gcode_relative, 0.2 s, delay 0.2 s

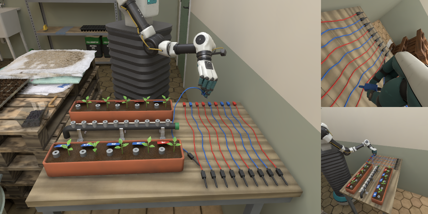R 566 -271 139, -8 -19 -98, 79 -62 6, 0, tips 13 36 123, 16 57 125, 7 45 63, -10 43 56, -22 41 51. Base. Camera 881 -1055 586, -49 69 -53, 81 58 1

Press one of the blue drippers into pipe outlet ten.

G91 G1 X8.9 Y3.7 Z25.9 A-2.4 B2.7 C-0.9 S0.0
